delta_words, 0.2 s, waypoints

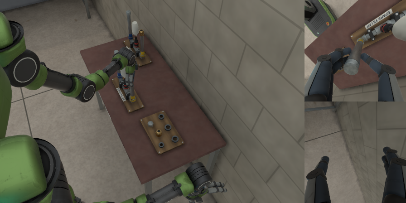R 214 1122 406, 54 83 14, 79 -56 24, 126, tips 0 -75 146, 12 74 147, -12 74 147. L -143 1173 1101, -4 98 -18, 21 18 96, 22, tips 0 22 145, 12 -18 146, -12 -17 146. Base. Camera 2129, -1 78 63, 100 1 0

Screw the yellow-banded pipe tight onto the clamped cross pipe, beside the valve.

R right 0i500500500m500500500 L right 0 ccw 34 open 3t500501500i500498500m500498500 B500500500
